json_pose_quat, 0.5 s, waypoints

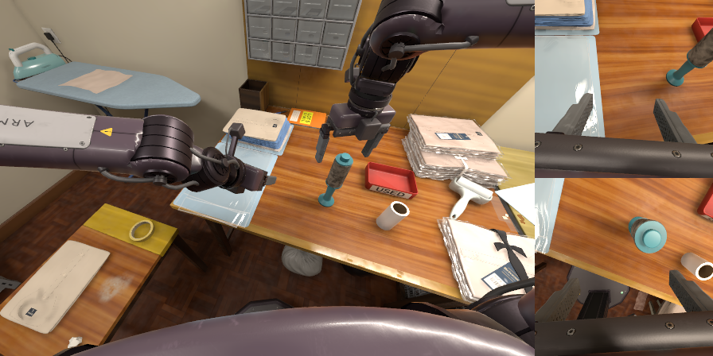R 440 -222 1062, 1 1 -100, 6 -100 -1, 110. L 464 -19 980, 52 -47 -72, -60 -80 9, 75. Camera 131 -8 1370, 63 -6 -77, -10 -99 0
{"right": {"position": [0.440, -0.222, 1.062], "rotation": [0.004, -0.999, -0.032, -0.006], "gripper": 0.110}, "left": {"position": [0.464, -0.019, 0.980], "rotation": [0.157, 0.885, -0.276, 0.340], "gripper": 0.075}}

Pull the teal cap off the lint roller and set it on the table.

{"right": {"position": [0.467, -0.250, 1.062], "rotation": [0.025, -0.970, -0.236, -0.052], "gripper": 0.070}, "left": {"position": [0.432, -0.136, 0.940], "rotation": [0.192, 0.823, -0.336, 0.415]}}
